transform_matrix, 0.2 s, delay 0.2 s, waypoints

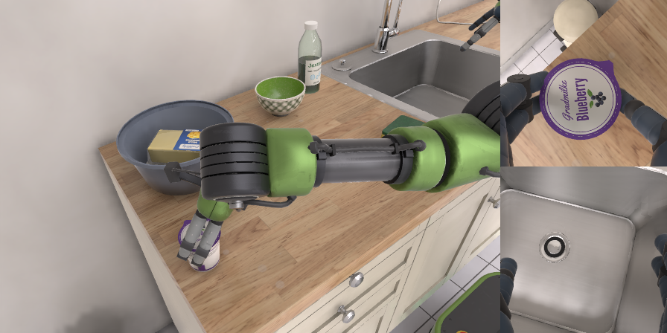R 588 -222 84, 54 16 -82, 34 -94 4, 126, tips 0 -75 146, 12 74 147, -12 74 147. L 434 789 59, 26 33 -91, 68 -73 -8, 55, tips 0 34 145, 12 -37 146, -12 -38 146. Camera 69 901 500, 66 -40 -64, -56 -83 -7
right matrix: 0.767 0.338 0.545 0.588 0.301 -0.940 0.160 -0.222 0.566 0.041 -0.823 0.084; gripper: 0.126; thumb: 0.000 -0.075 0.146; index: 0.012 0.074 0.147; middle: -0.012 0.074 0.147
left matrix: 0.687 0.679 0.259 0.434 0.595 -0.730 0.335 0.789 0.416 -0.076 -0.906 0.059; gripper: 0.055; thumb: 0.000 0.034 0.145; index: 0.012 -0.037 0.146; middle: -0.012 -0.038 0.146

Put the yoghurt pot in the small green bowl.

right matrix: 0.768 0.349 0.537 0.588 0.311 -0.936 0.163 -0.223 0.559 0.042 -0.828 0.084
left matrix: 0.682 0.680 0.271 0.440 0.595 -0.730 0.336 0.780 0.426 -0.068 -0.902 0.105; gripper: 0.040; thumb: 0.000 0.017 0.141; index: 0.012 -0.024 0.144; middle: -0.012 -0.022 0.144
